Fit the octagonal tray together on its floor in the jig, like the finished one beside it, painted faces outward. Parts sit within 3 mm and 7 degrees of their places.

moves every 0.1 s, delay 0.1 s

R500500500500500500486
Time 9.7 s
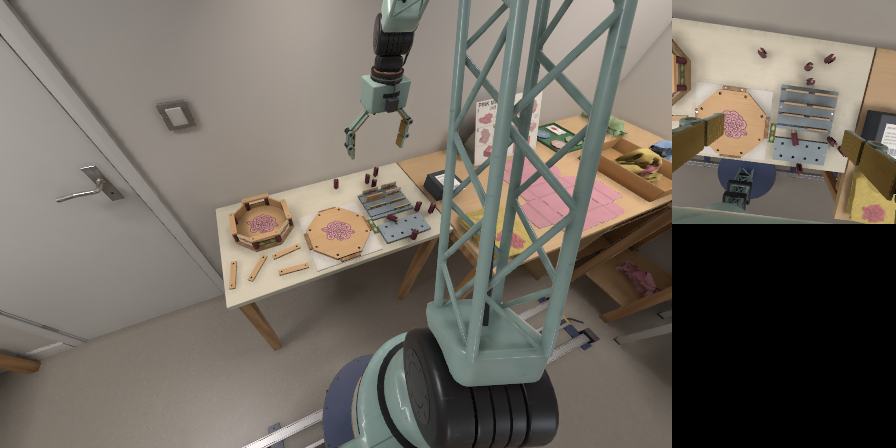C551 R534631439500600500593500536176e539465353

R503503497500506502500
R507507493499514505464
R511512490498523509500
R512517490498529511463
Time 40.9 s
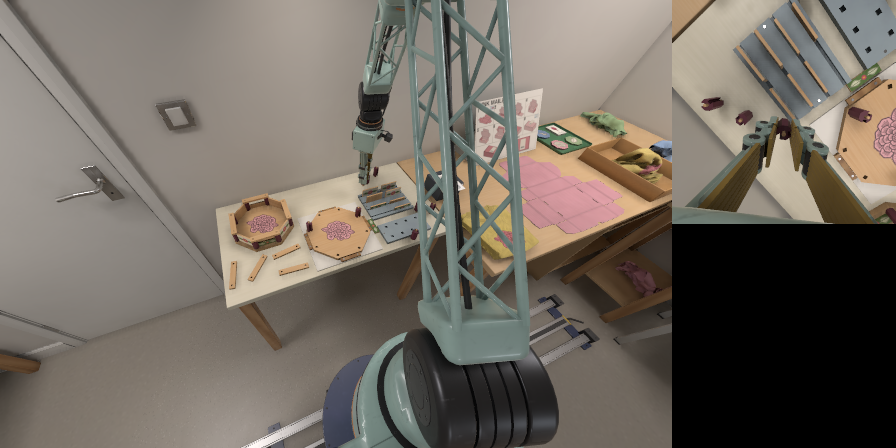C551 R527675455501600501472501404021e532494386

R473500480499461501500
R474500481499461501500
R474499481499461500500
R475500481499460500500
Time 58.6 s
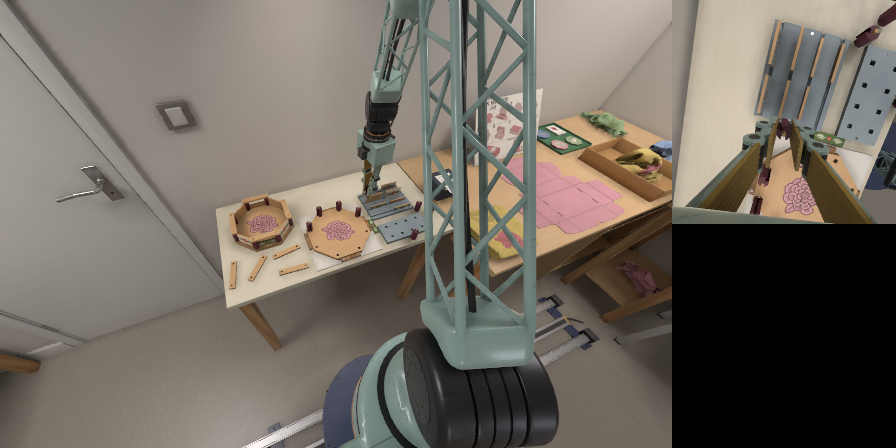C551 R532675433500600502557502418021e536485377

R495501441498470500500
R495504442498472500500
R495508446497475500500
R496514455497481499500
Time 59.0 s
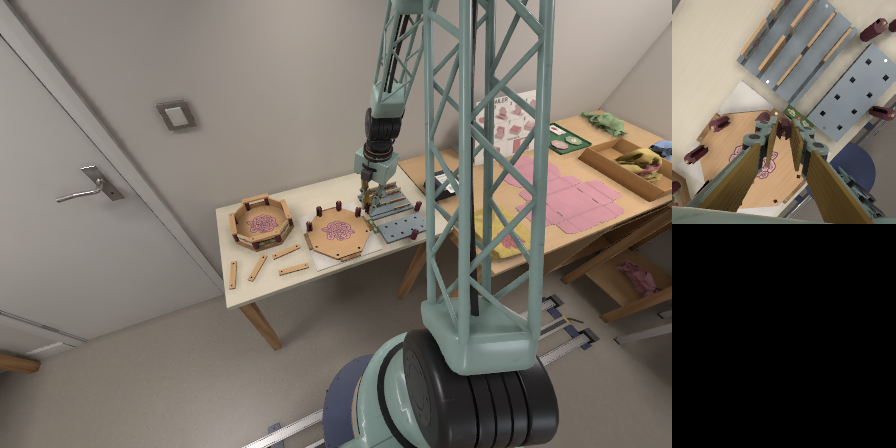C551 R530676410500600502584502446021e534479371

R498518468497486500500
R499519483498491500500
R500517493
R499510499499499500500
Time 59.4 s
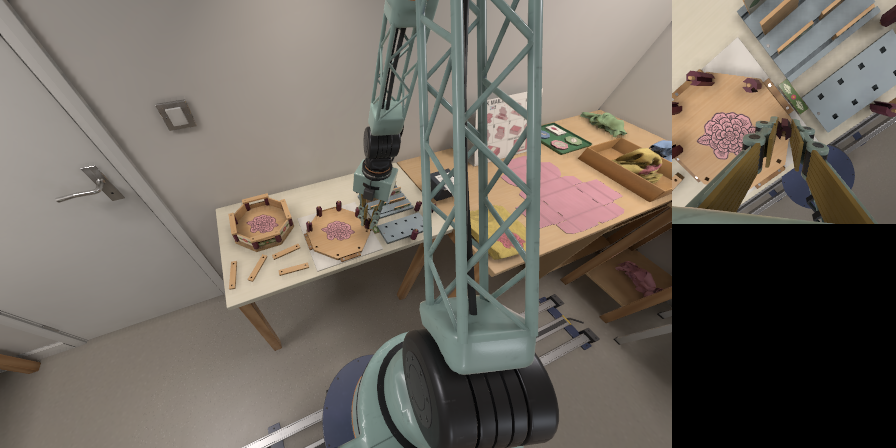C551 R530683400500600500591500459021e532483375

hold
hold
R500501501
R501503501
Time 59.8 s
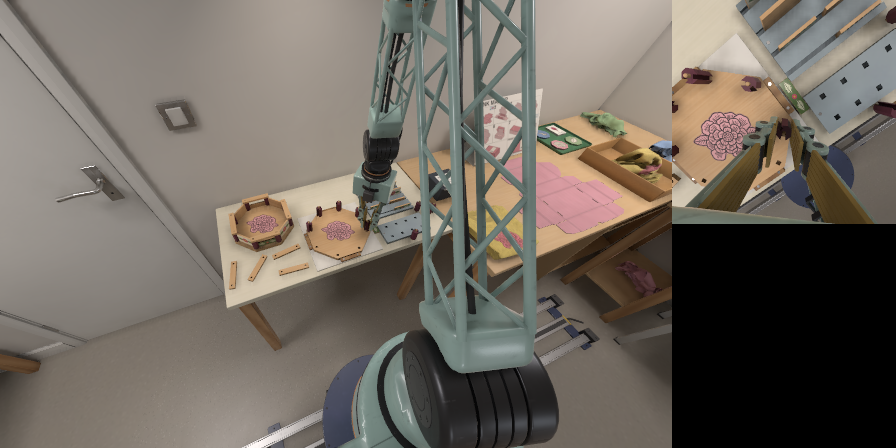C551 R530684401500600500591500459021e532484376

R501504501
R500503500
R500504500
R500506500
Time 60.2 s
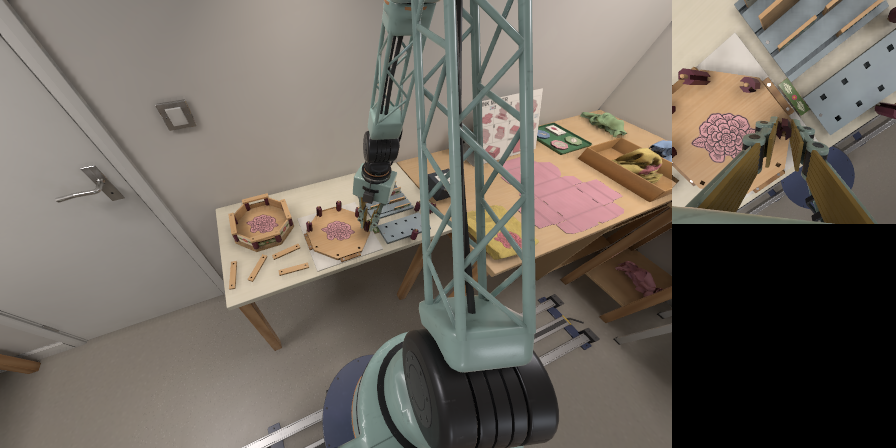C551 R530686401500600500591500459021e532485377

R500507500
R500506500
hold
hold
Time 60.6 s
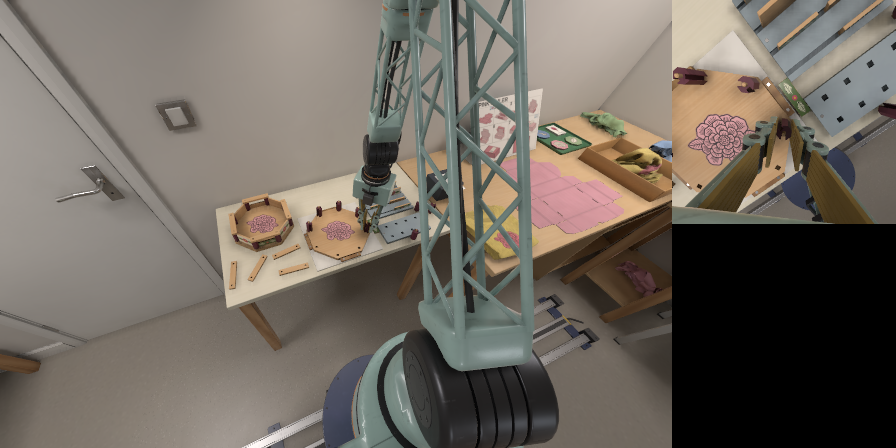C551 R530688401500600500591500459021e532487379

R500501500500500500515
hold
hold
hold
hold
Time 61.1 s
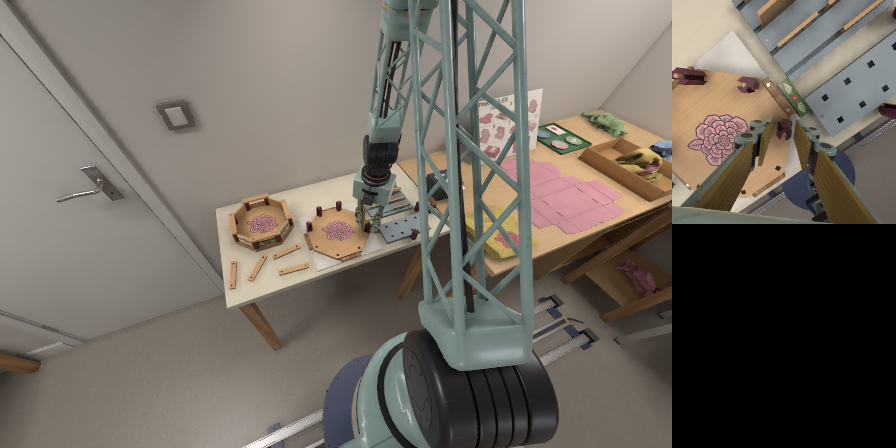C551 R530688401500600500591500459036e532487379

hold
R500485500
R502470500500499500500
R512459498500495500500
R525461496500490500504
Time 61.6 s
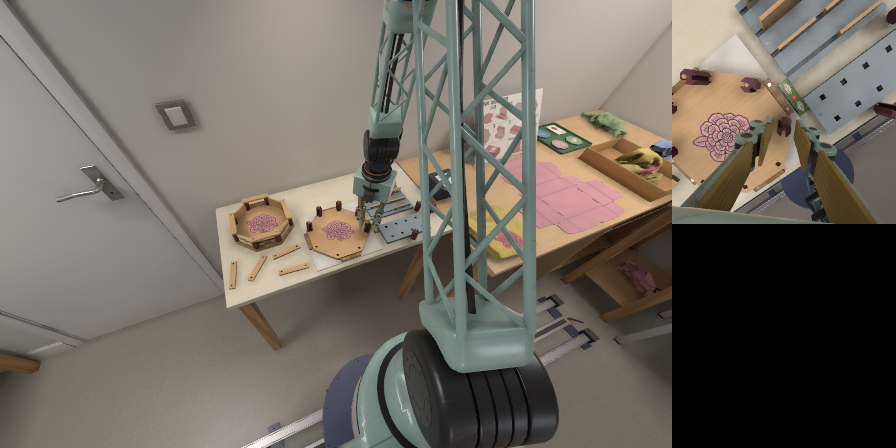C551 R530680401500600500592500460036e534479371

R540470494500486500500
R549480493500484500506
R554492493499483500500
R555498492499482499500
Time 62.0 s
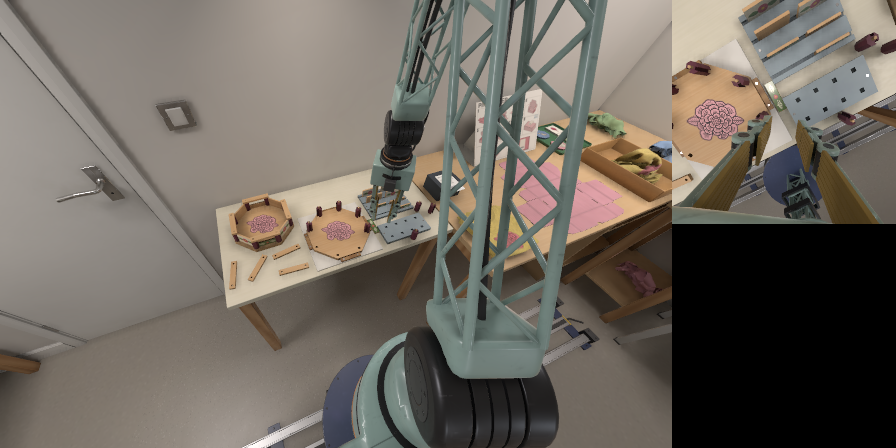C551 R547669398499600501598501480042e549472362

R554503492499482498500
R551509493499484498500
R543514494500487498500
R534517495500490498500
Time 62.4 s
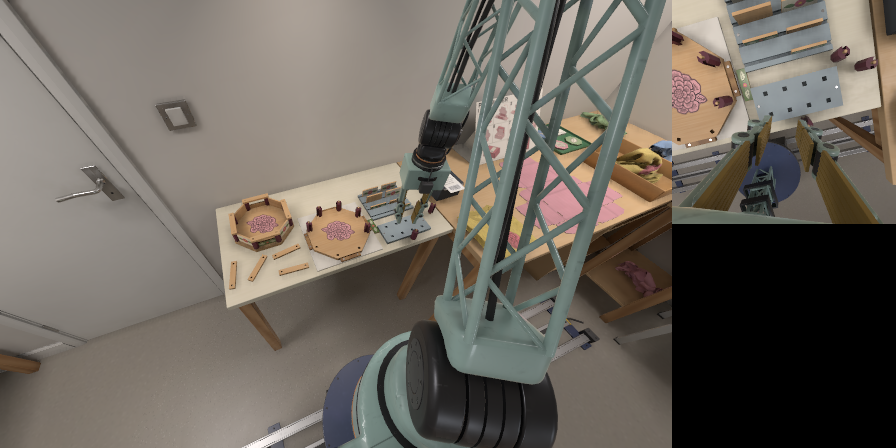C551 R570671395498600500600502505042e564473362

R521519497500493498500
R511517499500496498500
R503511499500498498500
hold
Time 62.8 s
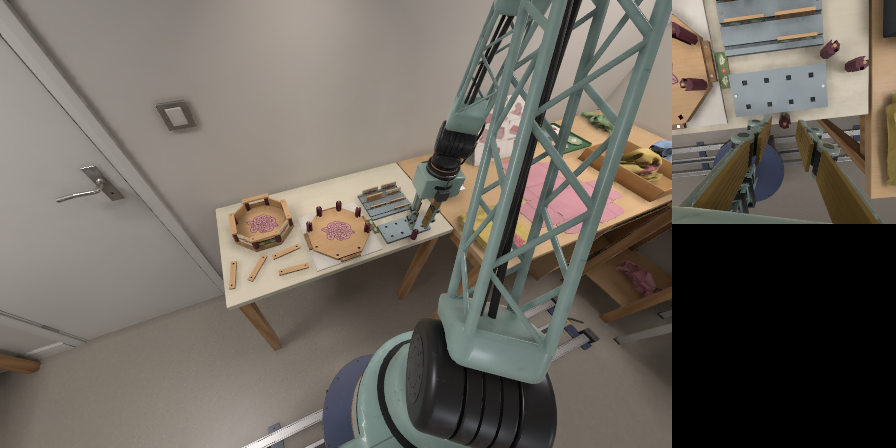C551 R576677394499600500599501512042e570478367

hold
hold
R501504501500491500500
R500507501500481500500
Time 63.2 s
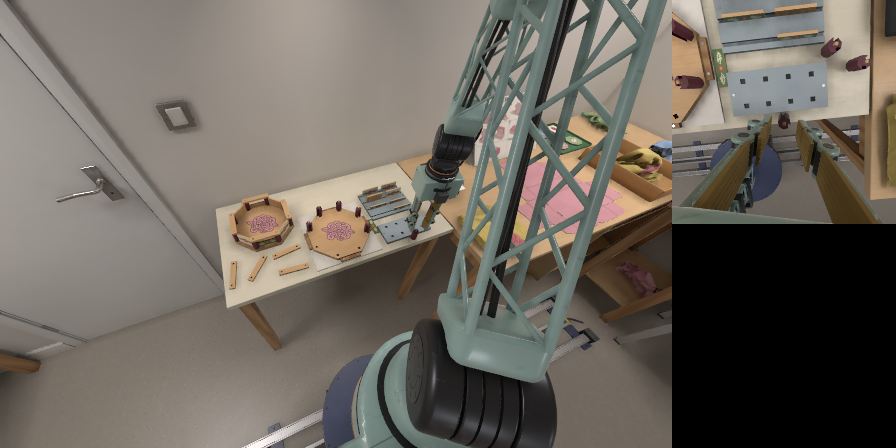C551 R576678394500600500599500514042e569479368

R500511501500476500500
R500513500500477500500
R500518499500485500500
R500522500500494500500
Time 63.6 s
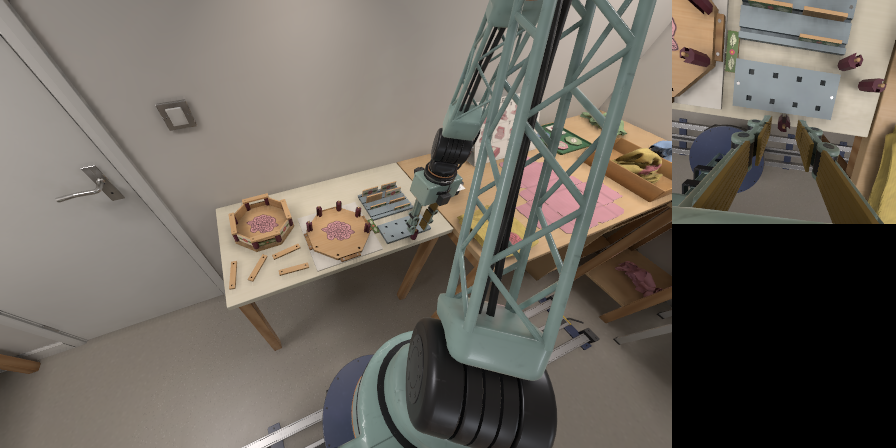C551 R576683394500600500590500544042e570483372

R500519500
R500514500500500500460
R500507500500500500460
R500503500500500500460
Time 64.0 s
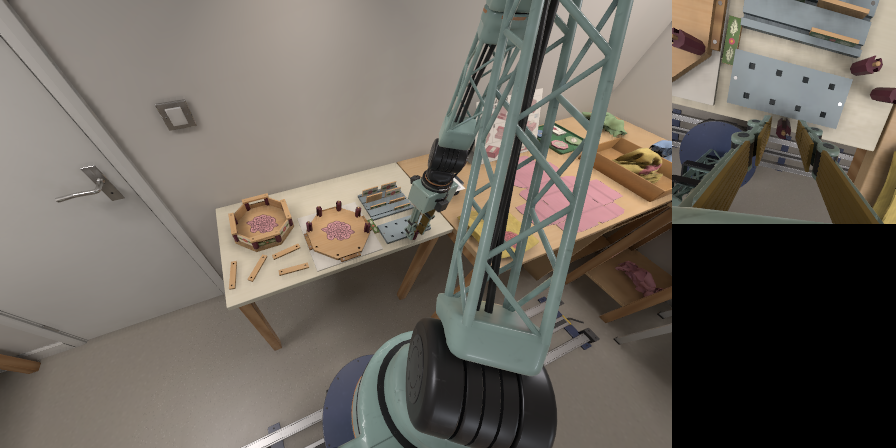C551 R576690394500600500589500546040e572489378

R500500500501500500465
R500499499
hold
hold
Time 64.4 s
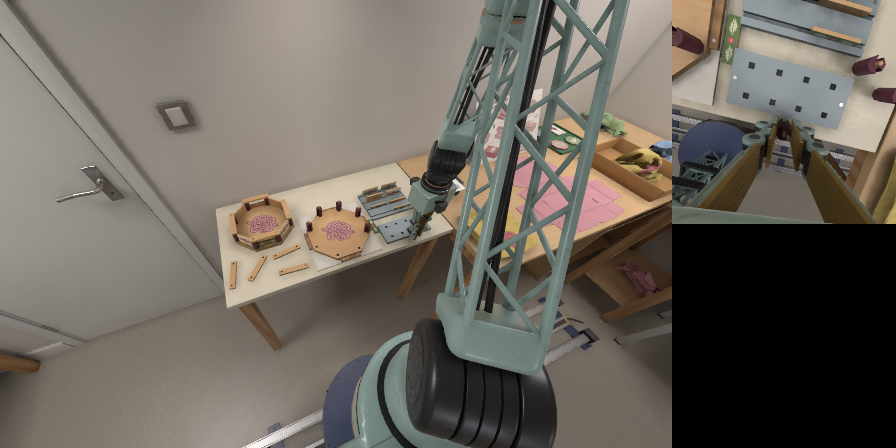C551 R576690394500600500589500546021e572489377

hold
hold
hold
R496490499500498500500
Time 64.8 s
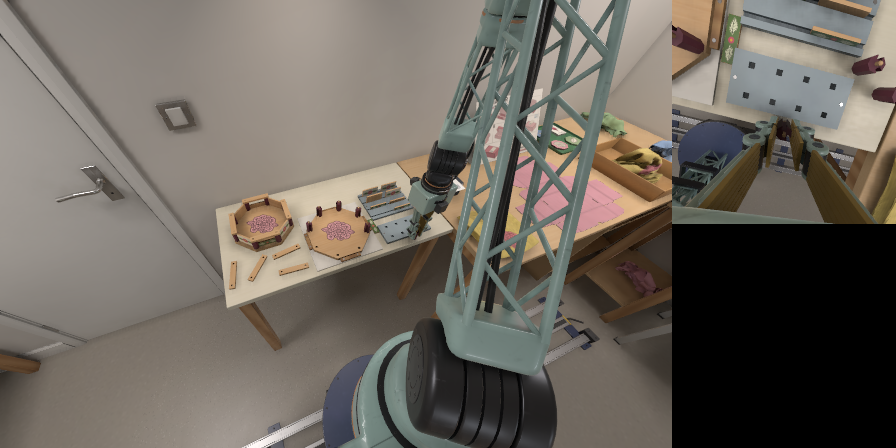C551 R576690394500600500589500546021e572489377

R489481498500495500500
R474479493500484500500
R460486490499473500500
R453492488499466500500
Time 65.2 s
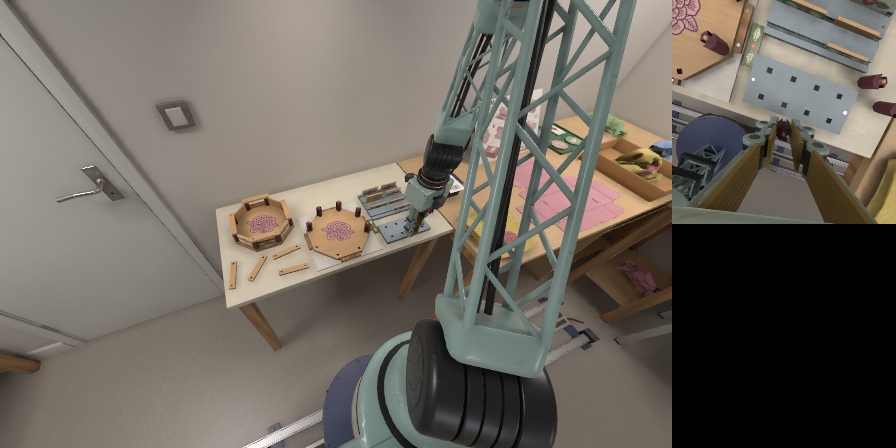C551 R566683392500600501577499564021e563482373

R454494489499464500500
R456497489499462501500
R457498489499462501500
R457499488499462501500
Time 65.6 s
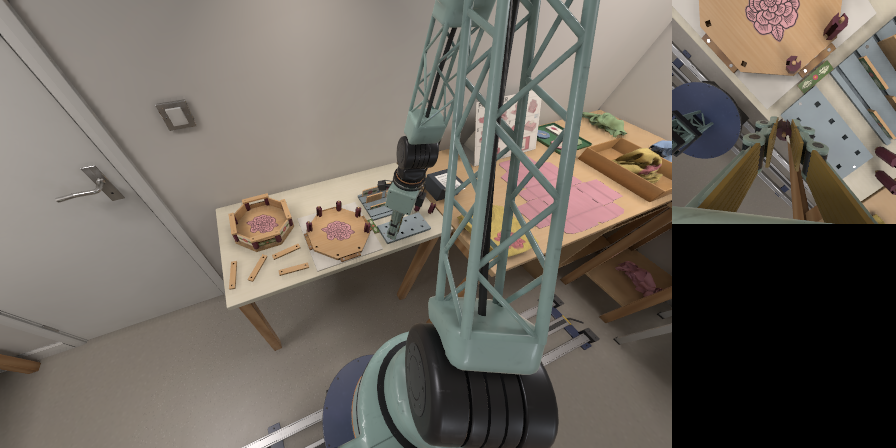C551 R548681388501600500534500594021e547480372

R457498489500462501500
R457499489500464501500
R457501488500467500500
R462505488499474500500
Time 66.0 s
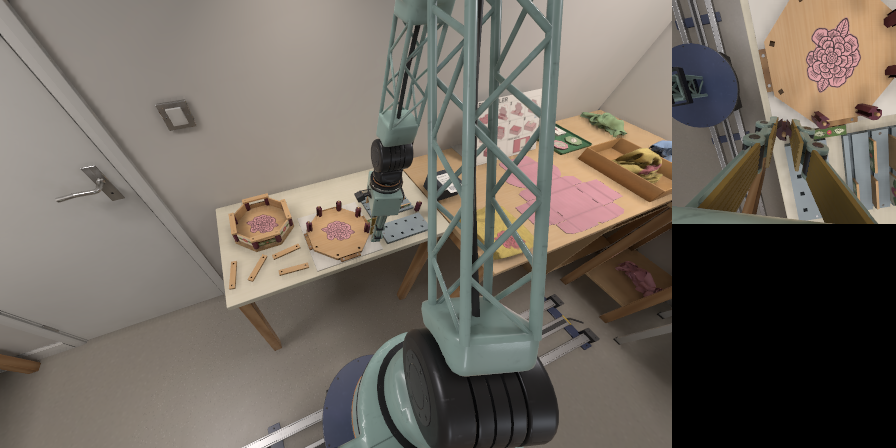C551 R530680384500600500484500599021e532478369

R469508489500480500500
R481513492500488501500
R492515494500494501500
R499512496
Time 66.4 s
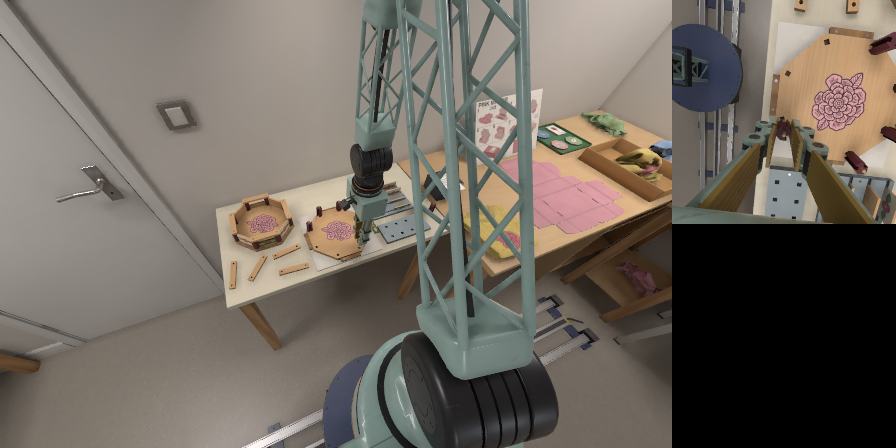C551 R521684381500600500464500593021e523481371

hold
hold
hold
hold
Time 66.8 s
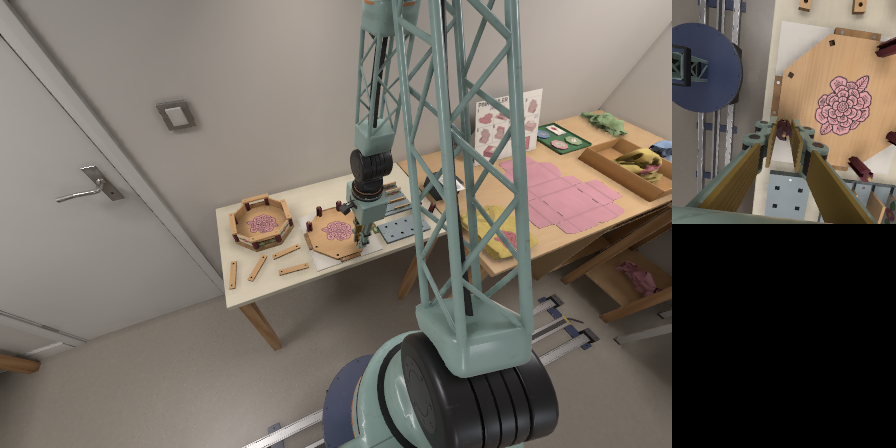C551 R521684381500600500464500593021e523482372

hold
R500501500
R500503500
R500504500
R500504500
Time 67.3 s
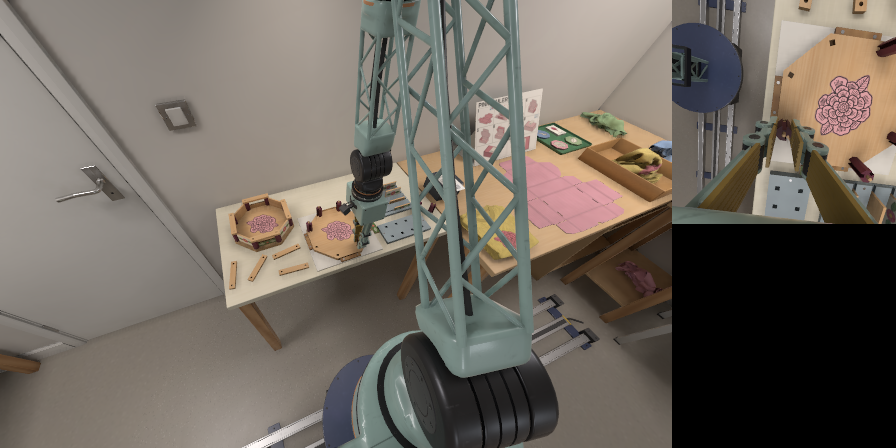C551 R521685381500600500464500593021e523483373

R500504500
R500506500
R500507500
R500506500
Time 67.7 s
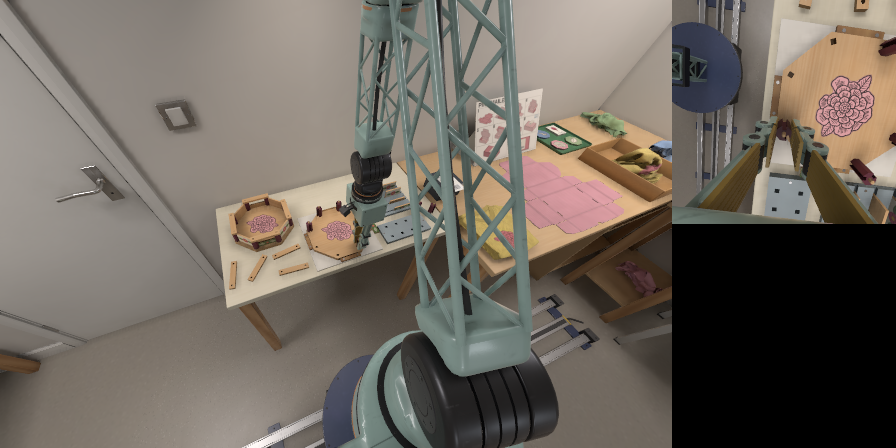C551 R521687381500600500464500593021e523485375

hold
hold
R500501500500499500515
hold
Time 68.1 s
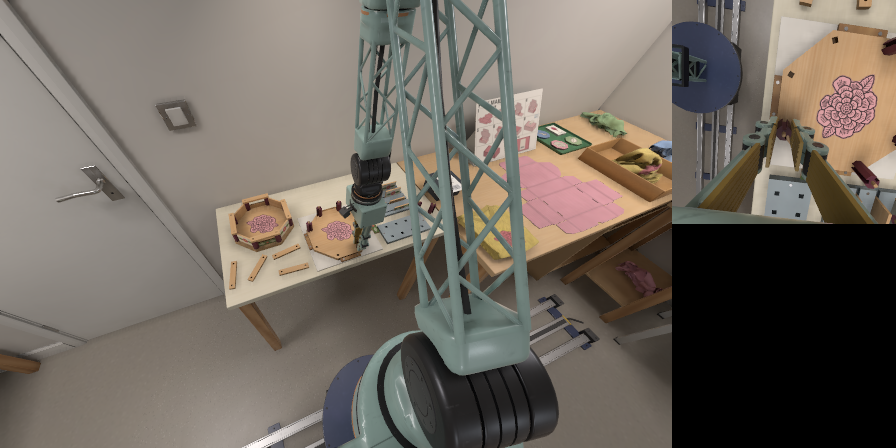C551 R521688381500600500464500593021e522485376

hold
hold
hold
hold
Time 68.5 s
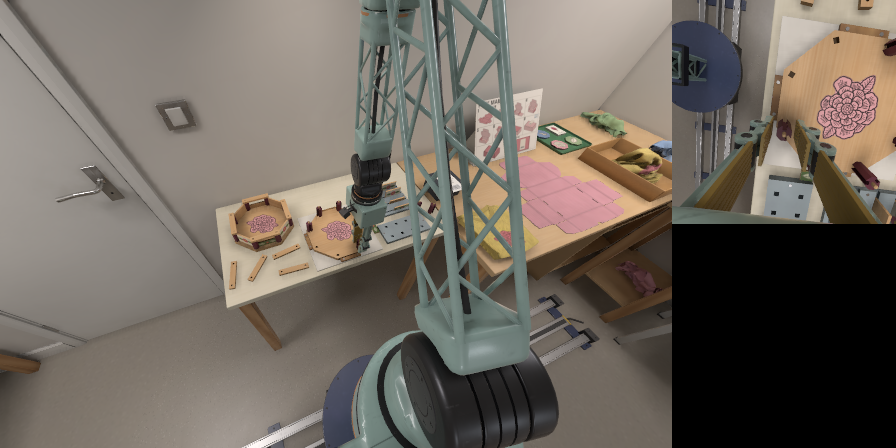C551 R521688381500600500463500593036e522486376

R500486500
R502472502500501500500
R512463509500505500500
R524467519500509500503
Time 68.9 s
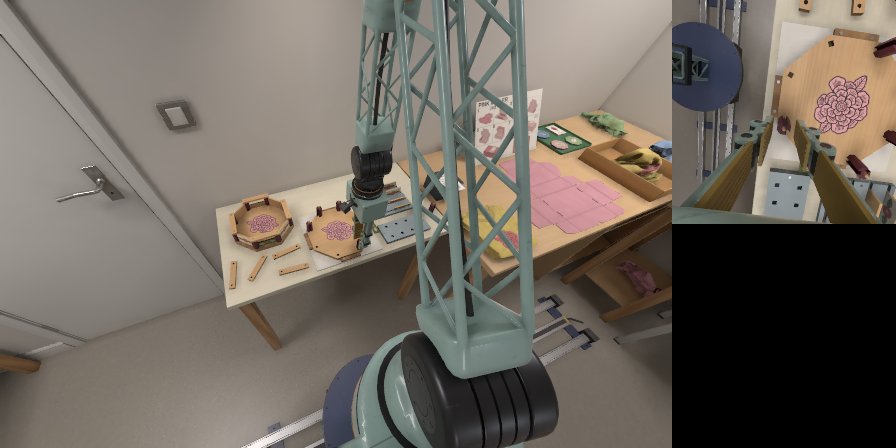C551 R523679382500600500466500594036e526477368

R534478527499513500500
R540488530500516500504
R543498534500518500500
R545501533500519499500
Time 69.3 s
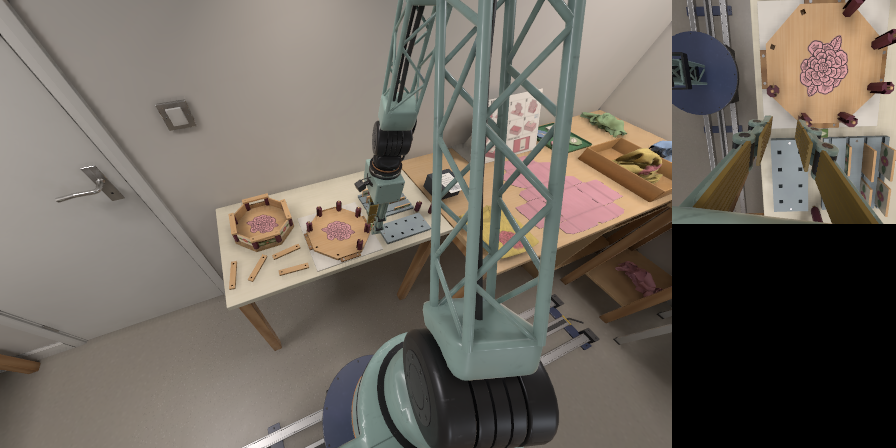C551 R538672394499600500486500599040e540474365

R544502533500520499500
R543503534501521498500
R544503533501521498500
R544504534501521498500
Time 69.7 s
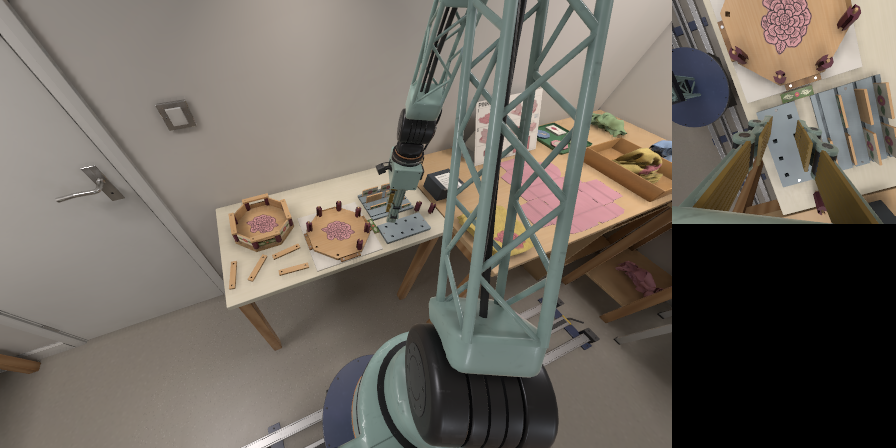C551 R555673408498600499515501599040e553477369

R545504534501520498500
R544502533501519498500
R542503532501518498500
R540505531501516498500
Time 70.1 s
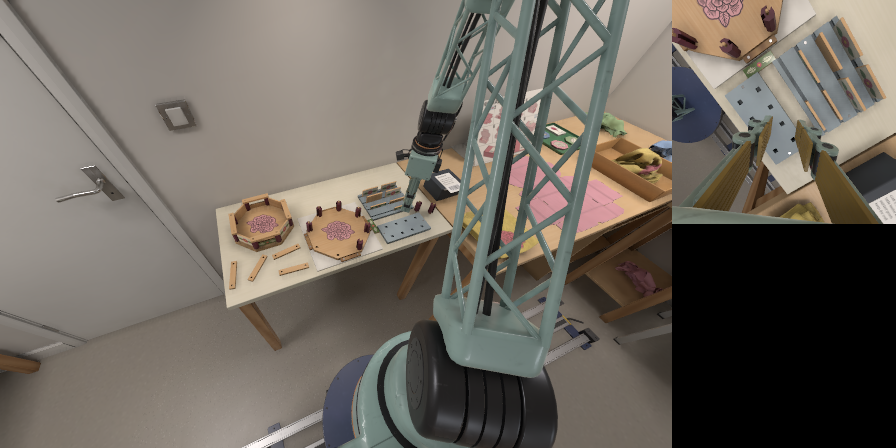C551 R575674422498600499544502590040e565483373

R535505527501513498500
R529506522501510498500
R521508516502507498500
R514509510502504499500
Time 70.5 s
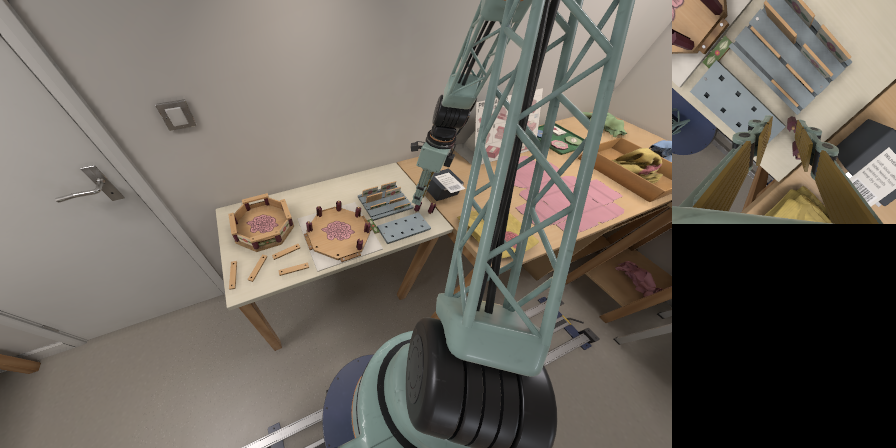C551 R585676430499600499554502584040e572488377

R507507505
hold
hold
R500500500500500499500
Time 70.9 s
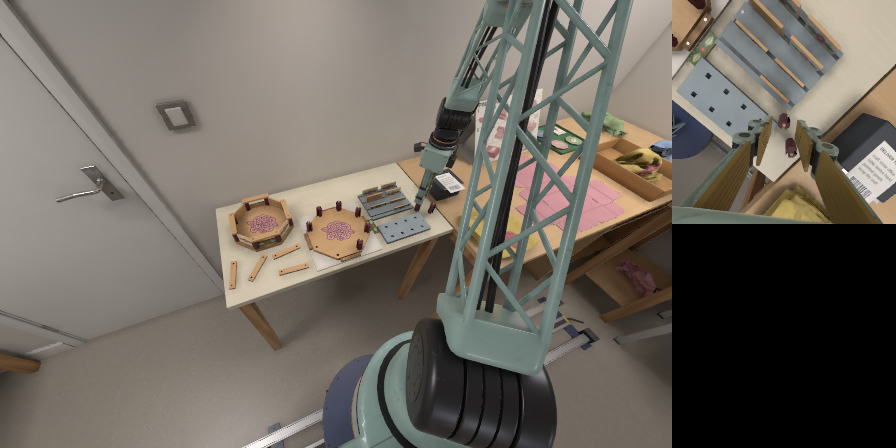C551 R587678432499600500556500583040e573489378

hold
hold
R500510500
R500521500
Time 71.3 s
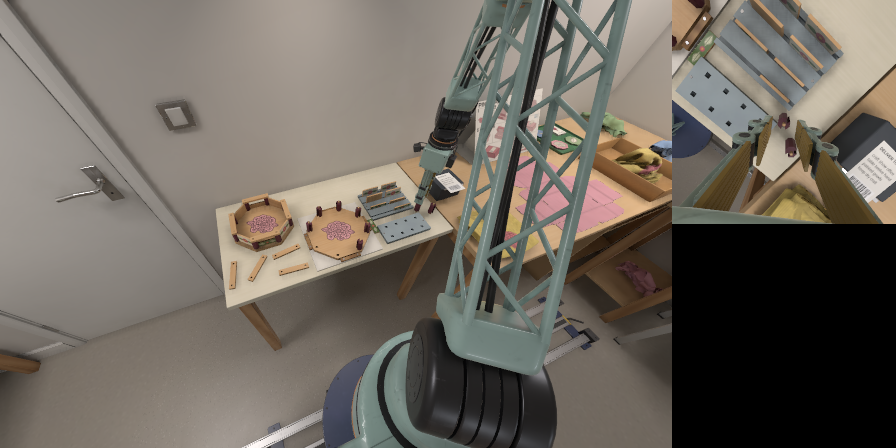C551 R587679432500600500556500583040e573490379

R500526501
R500522500
R500516500
R500512500
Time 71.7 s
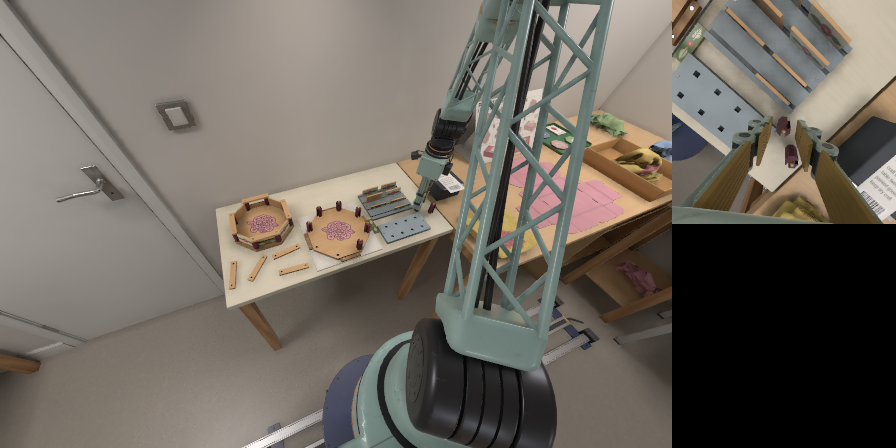C551 R587688432500600499556501583040e575497384

R500506500
hold
hold
R500500500500500500460
hold
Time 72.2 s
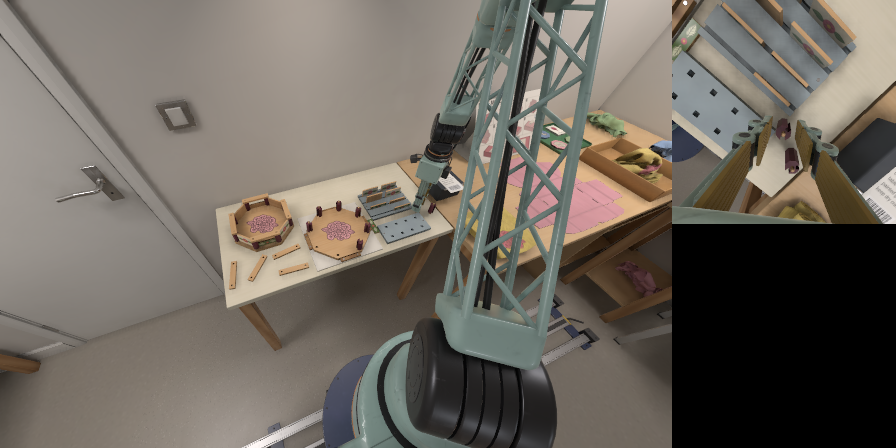C551 R587690432500600500556500583040e575498385

hold
hold
hold
hold
